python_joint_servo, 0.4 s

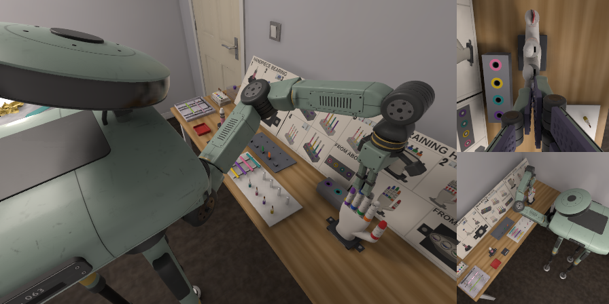R joints -20 114 71 96 63 104 12, 610 -263 238, 0 0 -100, -99 10 0, 1. Torso joints 602. Base. Camera 123 -382 723, 40 63 -67, 81 -58 -7
arm.servo_j([-0.342, 1.996, 1.243, 1.676, 1.100, 1.821, 0.209])
arm.gripper.move(0.001)
torso.move(0.602)
base.move(0.000, 0.000, 0.000)

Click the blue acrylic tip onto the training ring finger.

arm.servo_j([-0.341, 1.997, 1.243, 1.674, 1.100, 1.822, 0.210])
arm.gripper.move(0.013)
